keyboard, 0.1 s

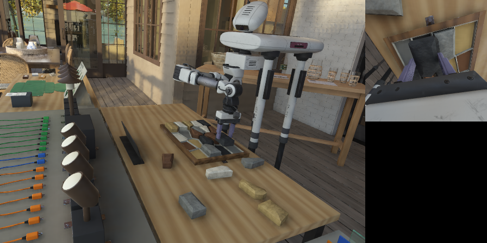R 237 470 1115, -5 100 -2, -91 -5 -41, 57. Base. Camera 564, 3 35 94, 100 -8 0

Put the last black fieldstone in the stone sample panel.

> f4 x12
